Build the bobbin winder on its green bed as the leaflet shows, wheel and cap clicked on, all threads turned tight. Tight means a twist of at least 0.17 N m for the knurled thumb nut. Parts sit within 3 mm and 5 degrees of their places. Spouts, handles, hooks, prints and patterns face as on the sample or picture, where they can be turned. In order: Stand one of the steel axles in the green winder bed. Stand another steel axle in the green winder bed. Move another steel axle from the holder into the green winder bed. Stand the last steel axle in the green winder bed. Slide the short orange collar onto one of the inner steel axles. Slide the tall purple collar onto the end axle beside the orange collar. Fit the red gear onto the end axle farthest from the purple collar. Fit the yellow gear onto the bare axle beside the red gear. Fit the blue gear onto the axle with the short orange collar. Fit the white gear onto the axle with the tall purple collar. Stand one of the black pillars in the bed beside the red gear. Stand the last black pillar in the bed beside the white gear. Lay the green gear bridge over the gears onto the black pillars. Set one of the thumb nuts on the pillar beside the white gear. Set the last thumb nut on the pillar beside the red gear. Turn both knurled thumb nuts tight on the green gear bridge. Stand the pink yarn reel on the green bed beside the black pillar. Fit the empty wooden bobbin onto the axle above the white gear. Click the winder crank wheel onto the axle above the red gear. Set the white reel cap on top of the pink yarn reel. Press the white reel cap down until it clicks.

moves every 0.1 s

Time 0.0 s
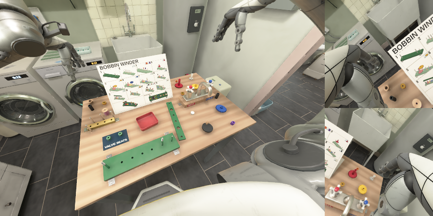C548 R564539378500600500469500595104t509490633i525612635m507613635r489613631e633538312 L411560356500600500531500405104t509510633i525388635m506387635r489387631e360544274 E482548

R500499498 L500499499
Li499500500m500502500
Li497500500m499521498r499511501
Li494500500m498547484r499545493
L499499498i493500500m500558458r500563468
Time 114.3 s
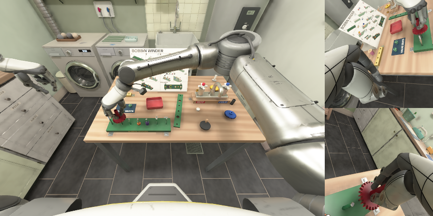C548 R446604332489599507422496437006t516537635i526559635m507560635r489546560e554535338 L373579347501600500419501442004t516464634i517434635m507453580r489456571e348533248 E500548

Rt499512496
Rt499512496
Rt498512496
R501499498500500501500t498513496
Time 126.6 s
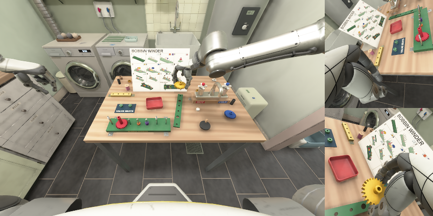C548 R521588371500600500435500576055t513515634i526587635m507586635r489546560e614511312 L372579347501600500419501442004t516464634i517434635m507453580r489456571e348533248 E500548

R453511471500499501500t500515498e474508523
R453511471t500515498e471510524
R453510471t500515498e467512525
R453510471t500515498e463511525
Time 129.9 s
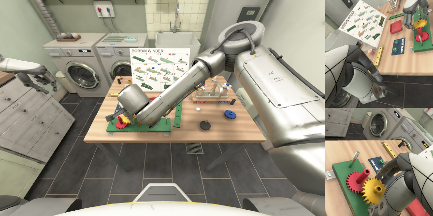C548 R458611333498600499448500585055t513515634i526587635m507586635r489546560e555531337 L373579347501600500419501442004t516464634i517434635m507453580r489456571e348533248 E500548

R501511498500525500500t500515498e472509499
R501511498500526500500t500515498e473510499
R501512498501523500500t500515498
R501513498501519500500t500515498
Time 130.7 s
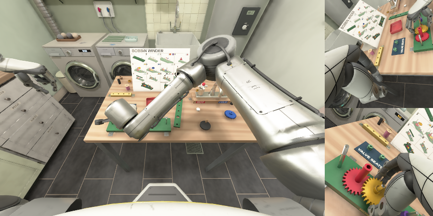C548 R458620333497600500486500599055t513515634i526587635m507586635r489546560e542539337 L373579347501600500419501442004t516464634i517434635m507453580r489456571e348533248 E500548

Rt500515498
Rt500515498
Rt500515498
Rt500515498
Rt500508499i499495499m500497499
Rt500501500i500499500m500499500
Rt500499500i500501500m500501500
hold
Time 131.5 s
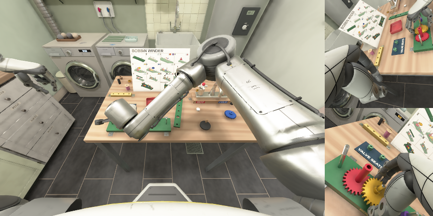C548 R458620333497600500486500599059t512513634i526588635m507587635r489546560e542539337 L373579347501600500419501442004t516464634i517434635m507453580r489456571e348533248 E500548

R501495499i500501500m500501500
R502487500500498500500t500499500i500502500m500501500
R506476502500497500500t499496500i500505500m500505500
R515466506500495500500t499493500i500507500m500508500r500498505e522473499
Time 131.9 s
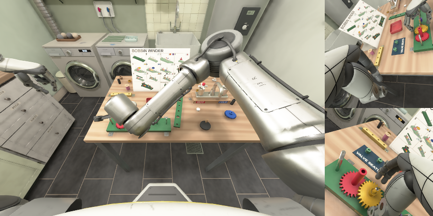C548 R459613334498600500483500599064t512511634i526592635m507590635r489546560e544536337 L373579347501600500419501442004t516464634i517434635m507453580r489456571e348533248 E500548

R526463512500494500500t499495500i500504500m500506500r500497507
R536467518500493499500r500497507
R543473522500493499500r500499506
R546476524500493500500r500500504e561484492
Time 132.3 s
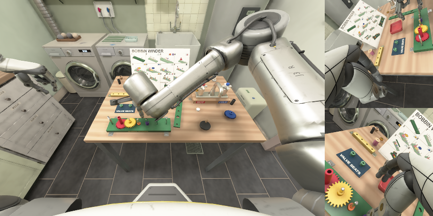C548 R474601342498600500473499596072t511507634i526595635m507595635r489543569e563525336 L373579347501600500419501442004t516464634i517434635m507453580r489456571e348533248 E500548

R547477524500493500500e559483487
R546477523500493500500
R546477523500492500500r500500501
R546478524500493499500
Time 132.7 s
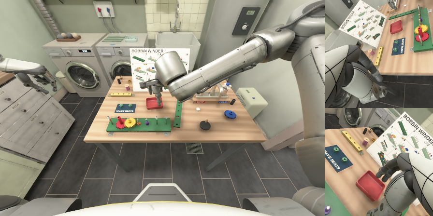C548 R493591352498600500462499593072t511507634i526595635m507595635r489543571e589519330 L373579347501600500419501442004t516464634i517434635m507453580r489456571e348533248 E500548

R547477524500493499500e548487474
R546477523500493500500e544487472
R546477523500493500500e541488471
R547478523500493500500e536490471
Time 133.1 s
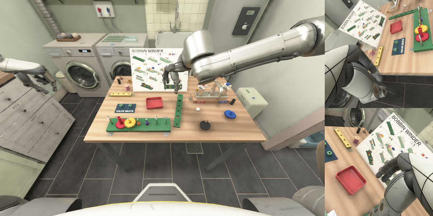C548 R512582363499600500453500588072t511507634i526595635m507595635r489543571e608514318 L372579347501600500419501442004t516464634i517434635m507453580r489456571e348533248 E500548

R549480519500493500500e534492470
R552483513500493500500e534494468
R554488504501493499500e534497466
R556494495501493499500e534499462
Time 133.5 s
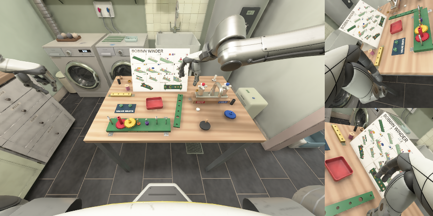C548 R533576367499600500444499583072t511507634i526595635m507595635r489543571e623512304 L372579347501600500419501442004t516464634i517434635m507453580r489456571e348533248 E500548

R556498488500492499500e533502460
R556499486500492500500
R555499486500493500500
R555500486499493499500
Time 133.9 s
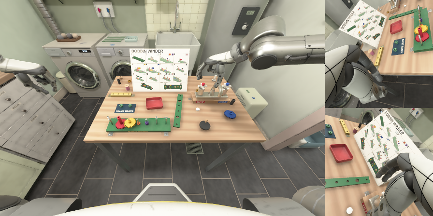C548 R556576363498600501435499576072t511507634i526595635m507595635r489543571e637513286 L372579347501600500419501442004t516464634i517434635m507453580r489456571e347533248 E500548

R555500485499493499500
R555500485500493499500
R556500486500492499500
R555499486499492499500
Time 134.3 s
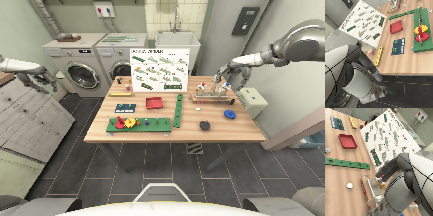C548 R579576357499600501428499569072t511507634i526595635m507595635r489543571e645516269 L372579347501600500419501442004t516464634i517434635m507453580r489456571e347534248 E500548

R553502487499493499500
R548508488499493499500
R538520490499494499500
R524533494500494499500
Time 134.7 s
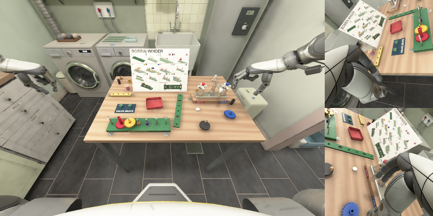C548 R596582353499600500421499562072t511507634i526595635m507595635r489543571e648519259 L372579348501600500419501442004t516464634i517434635m507453580r489456571e347534249 E500548

R513545496500493499500
R505552498500493499500e499505515
R501553499500495500500e498506519
R500551499e498508520
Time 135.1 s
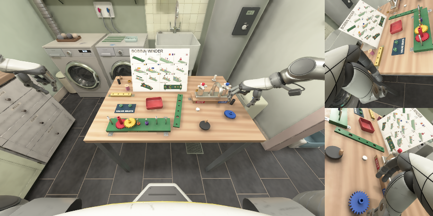C548 R598603353499600500417499555072t511507634i526595635m507595635r489543571e648521263 L372579348501600500419501442004t516464634i517434635m507453580r489456571e347534248 E500548

R500546499500499500500
R500534499
R500520499
R500508498
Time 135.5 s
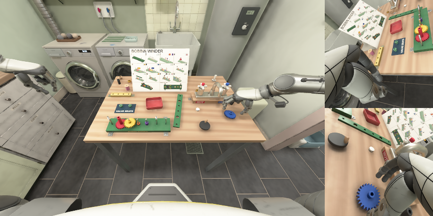C548 R598616353499600500416500555072t511507634i526595635m507595635r489543571e648525269 L372579347500600500419501442004t516464634i517434635m507453580r489456571e347533248 E500548

hold
hold
hold
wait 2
R499499500
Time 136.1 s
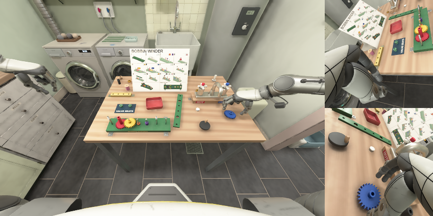C548 R598616352500600500416500555072t511507634i526595635m507595635r489543571e648525269 L372579347500600500419501442004t516464634i517434635m507453580r489456571e347534248 E500548

hold
hold
hold
R501503499
R501508499
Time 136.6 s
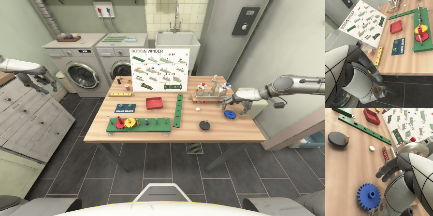C548 R598617353500600500416500555072t511507634i526595635m507595635r489543571e648525269 L372579347501600500419501442004t516464634i517434635m507453580r489456571e347534248 E500548

R500514499
R500517499
R500515499
R500510500
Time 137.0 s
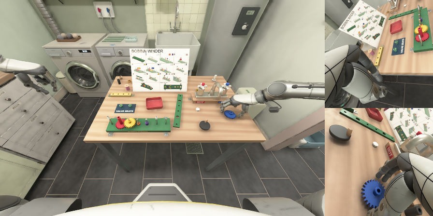C548 R598624353499600500416500555072t511507634i526595635m507595635r489543571e648527272 L372579347500600500419501442004t516464634i517434635m507453580r489456571e347534248 E500548

R501505499
hold
R500499499
hold
Rt500502500i500498500m500498500
Rt501505500i500495500m500495500
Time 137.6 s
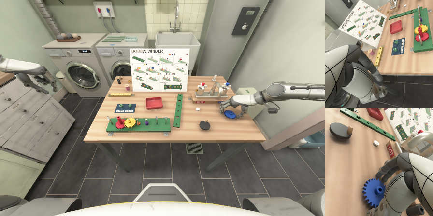C548 R598625353500600500416500555071t511507634i526594635m507594635r489543571e648528272 L372579347500600500419501442004t516464634i517434635m507453580r489456571e347534248 E500548

Ri500495500
Rt501504500i500495500m500495500
Rt501504500i500495500m500495500
Rt501504500i500495500m500495500
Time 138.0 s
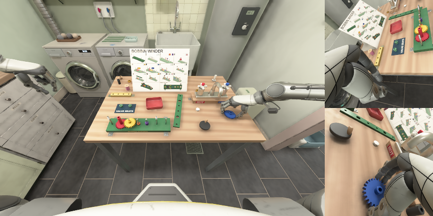C548 R598625353500600500416500555060t512512634i526588635m506588635r489543571e648528272 L372579347501600500419501442004t516464634i517434635m507453580r489456571e347534248 E500548

Rt500499500i499500500m500495500
Rt500505500i499498500m500499500
R501498499t501511499i499496500m500497499r500500497
R501491499t501517499i500493500m500495499
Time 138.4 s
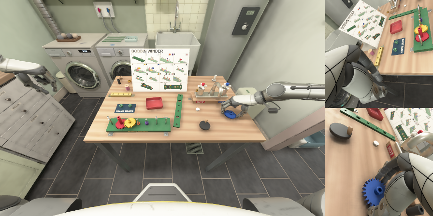C548 R598624353500600500416500555058t512513634i525587636m506587635r489543570e648528272 L372579347500600500419501442004t516464634i517434635m507453580r489456571e347533248 E500548

R500480499t501515499r500500497
R500466499t501515498i499491499m500492498r500500497
R500455499t501514498r500500497
R500447499t501514499r500500497
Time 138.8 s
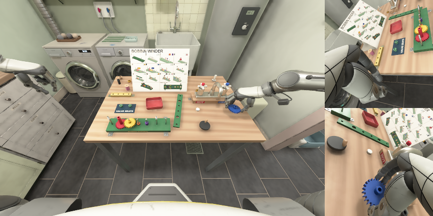C548 R598609353500600500416499555057t512513634i526587635m506586635r489543566e648524267 L372579347500600500419501442004t516464634i517434635m507453580r489456571e347533248 E500548

R499445499500499500500t501515499r500501497
R498444499500493500500t501515498m500493499r500501497e497487494
R496445499499487500500t501516498r500501497
R488448498499484500500t501516498
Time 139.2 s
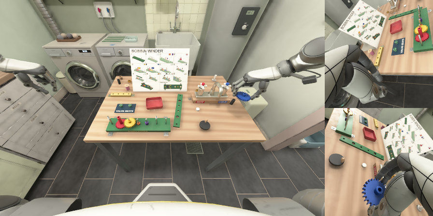C548 R597586353500600501410500544057t512513634i526587635m506586635r489544562e648519262 L372579348500600500419501442004t516464634i517434635m507453580r489456571e347534249 E500548

R478456496499484500500t501515498r500501498
R465470494500484500500t501515498
R455484493500483500500t501515498r500502499
R448498492499483500500t501516499e489493530
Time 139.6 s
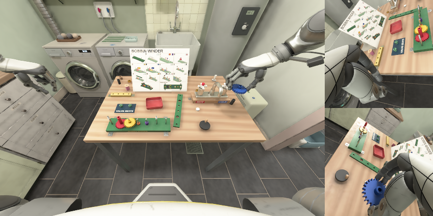C548 R582576350500600501402500522057t512513634i526587635m506586635r489546560e645516268 L372579348500600500419501442004t516464634i517434635m507453580r489456571e347534249 E500548

R447507493499483501500t501516499e487494534
R446511492500483501500t501515499e485496536
R446513491500482501500t501516498e483499538
R447513491500482501500t501516498e480500540
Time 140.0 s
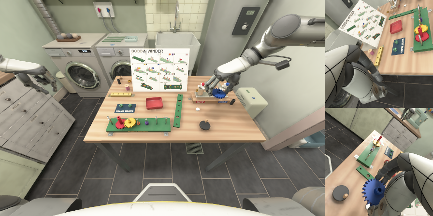C548 R559581347500600500400500497057t512513634i526587635m506586635r489547560e639514283 L372579347500600500419501442004t516464634i517434635m507453580r489456571e347533248 E500548

R447513492500483501500t501516498e477501542
R447512492500483500500t500515498e474502543
R447512492500483500500t500515498e470504544
R447512492500483501500t500515498e467505543
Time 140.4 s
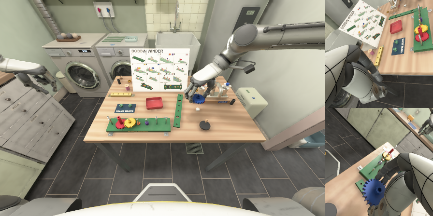C548 R537586344501600500404501472057t512513634i526587635m506586635r489547560e628515300 L372579347500600500419500442004t516464634i517434635m507453580r489456571e348533248 E500548

R447513491500483501500t500516498e464506542
R448512491500483501500t500516498e460508541
R448512492500483501500t500516498e457510540
R447512492501483501500t500515498e453512538
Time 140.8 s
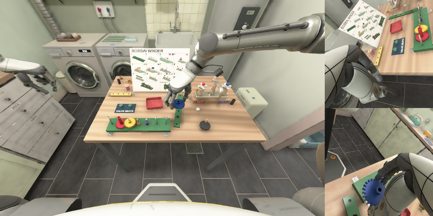C548 R514592340500600499414500449057t512513634i526587635m506586635r489547560e612518317 L372579347500600500419501442004t516464634i517434635m507453580r489456571e348533248 E500548

R447512492501483501500t500515498e451513535
R447512491500483501500t500515498e448515532
R448512491500484501500t500516498e445516529
R448513491500488501500t500516498e447514523
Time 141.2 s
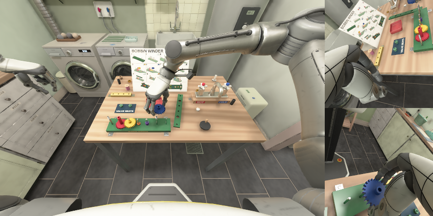C548 R492598337500600499428500430057t512513634i526587635m506586635r489547560e590523330 L372579347500600500419500442004t516464634i517434635m507453580r489456571e348533248 E500548

R449513492501493501500t500515498e449513518
R451513492501497501500t500515498e451512514
R455513493t500515499e455510510
R466512494t500515499
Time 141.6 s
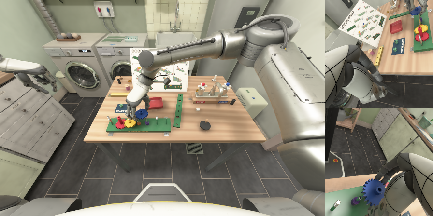C548 R472603334500600499432500427057t512513634i526586635m506586635r489547560e570527336 L373579347500600500419501442004t516464634i517434635m507453580r489456571e348533248 E500548

R479511496t500515499
R492506499t500516498
Rt500516498
R502499499500500500500t500516498
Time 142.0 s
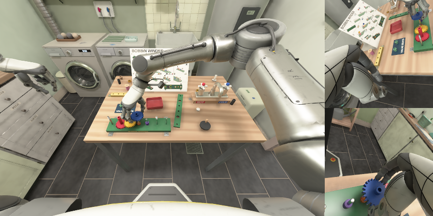C548 R468606333500600500431500427057t512513634i526587635m506586635r489547560e564529337 L373579347501600500419501442004t516464634i517434635m507453580r489456571e348533248 E500548

Rt500516498
Rt500515498
Rt500515498
R500501499499500499500t500515498
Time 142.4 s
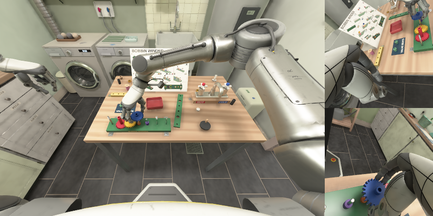C548 R468606333500600499432500427057t512513634i526587635m506586635r489547560e564529337 L373579347501600500419501442004t516464634i517434635m507453580r489456571e348533248 E500548

R499503498498500498500t500516498
R499504499498500498500t500516498
R500503499t500515498
R501503499t500515498
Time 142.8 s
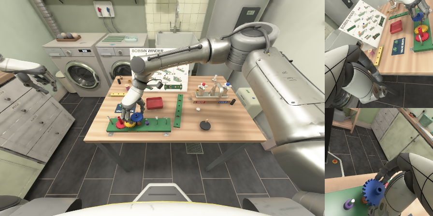C548 R468608333502600497432499427057t512513634i526587635m506586635r489547560e562531337 L373579347501600500419501442004t516464634i517434635m507453580r489456571e348533248 E500548

R501503499t500515498
R501502499t500516498
Rt500516499
Rt500515499
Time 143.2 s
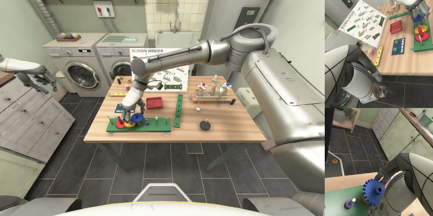C548 R468609333502600497432500427057t512513634i526587635m506586635r489547560e562532337 L373579347501600500419501442004t516464634i517434635m507453580r489456571e348533248 E500548

Rt500515498
Rt500516498
Rt500516498
Rt500515498
R502499499t500515498
Rt500515498
Rt500516498
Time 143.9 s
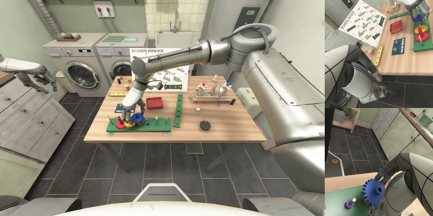C548 R468609333502600497432500427057t512513634i526587635m506586635r489547560e562532337 L373579347501600500419501442004t516464634i517434635m507453580r489456571e348533248 E500548

Rt500516498
Rt500515498
R501500499500498500500t500515498
R501501499500494500500t500515498
R501503498500488500500t500515499
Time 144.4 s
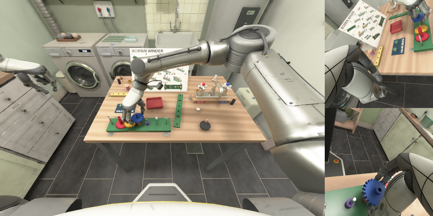C548 R468609333502600497434500424057t512513634i526587635m506586635r489547560e562533338 L373579347501600500419501442004t516464634i517434635m507453580r489456571e348533248 E500548

R501506498500482500500t500515499e484515502
R501507499500477500500t500515499e477516502
R501508499500475500500t500516498e474515501
R501509498500476500500t500516498
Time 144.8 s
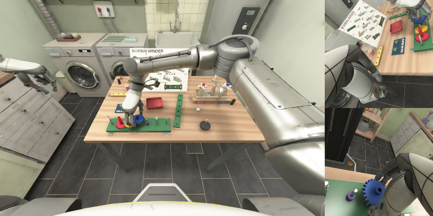C548 R468613333503600498460499408057t512513634i526586635m506586635r489547560e554539338 L373579347501600500419501442004t516464634i517434635m507453580r489456571e348533248 E500548

R501510498500480500500t499516498
R501509499501486500500t499515498
R501509499t499515498
R501506498t499515498
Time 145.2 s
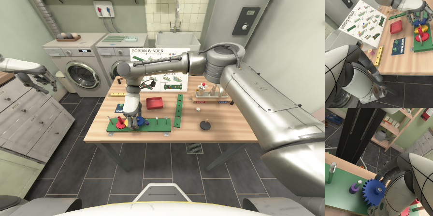C548 R468617333503600499480499402057t512513634i526586635m507586635r489547560e549543338 L373579347501600500419501442004t516464634i517434635m507453580r489456571e348533248 E500548

R501503499t499516498
Rt499516498
Rt499516498
Rt499516499
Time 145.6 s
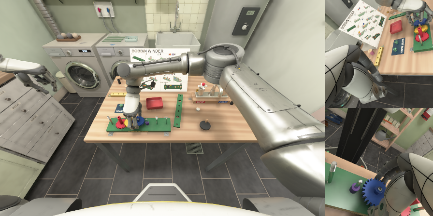C548 R468617333503600499480500402057t512513634i526586635m507586635r489547560e548544338 L373579347501600500419501442004t516464634i517434635m507453580r489456571e348533248 E500548

R500499499500500498500t499516499
R499494498500500494500t499515499
R499492498499500493500t499516498
Rt499516498
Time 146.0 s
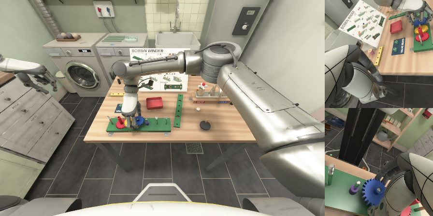C548 R468615333509600498481500402056t512513634i526586635m506586635r489547560e545542337 L373579347501600500419501442004t516464634i517434635m507453580r489456571e348533248 E500548

Rt499516498
Rt499515498
Rt499515498
Rt499515498
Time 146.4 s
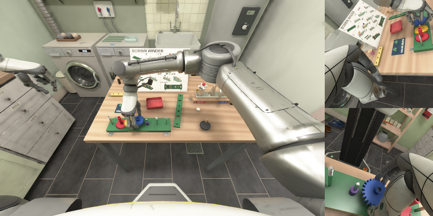C548 R468615333510599498481500402056t512513634i526586635m506586635r489547560e544542337 L373579347501600500419501442004t516464634i517434635m507453580r489456571e348533248 E500548

Rt499515498
R500499499501501500500t499515498
R501499500501504501500t499515498
R501500500500507501500t499515498e505498500
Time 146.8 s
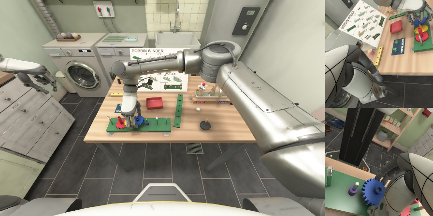C548 R468615333510600499478501402056t513513634i526586635m506586635r489547560e545542338 L373579347501600500419501442004t516464634i517434635m507453580r489456571e348533248 E500548

R501503500500508501500t499515498m501494499
R501505499500507501500t499515498
R501506498t499515498
R501504499t499515498
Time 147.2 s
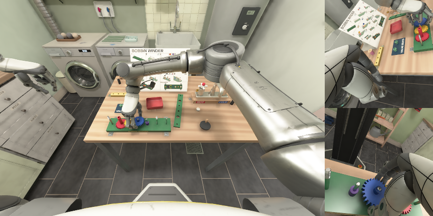C548 R468617333509600498469500405056t513514634i526586635m507586635r489547560e548542338 L373579347501600500419501442004t516464634i517434635m507453580r489456571e348533248 E500548

R501502499t499515498
Rt499515498
Rt499515498
Rt499515498
